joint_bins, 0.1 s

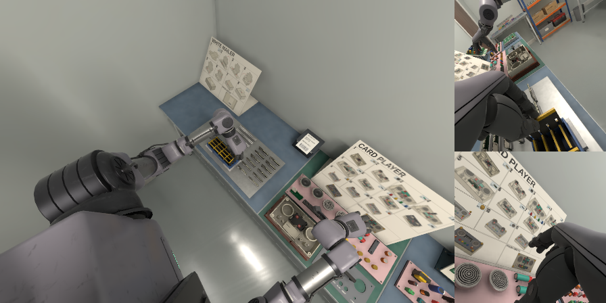R joints 12 -4 90 150 47 -156, 619 -189 138, 34 -19 -92, 88 -27 38, 96, tips 15 -12 123, 26 105 124, 5 106 125, -16 106 122, -40 102 103. L joints 4 28 98 70 -93 -70, 402 305 109, -6 -8 -99, -17 98 -7, 0, tips 15 -41 124, 21 -54 126, 5 -54 125, -12 -43 55, -28 -40 51. Torso joints 578. Base. Camera 193 51 869, 23 36 -90, 84 -55 0

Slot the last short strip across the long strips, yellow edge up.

128 128 128 128 128 128 255 128 128 128 128 128 128 128 128 128 128 128 128 128 128 128 129 127 125 127 128 126 0 128 132 130 128 126 129 128 127 129 128 128 128 128 128 128 128 128 128 128
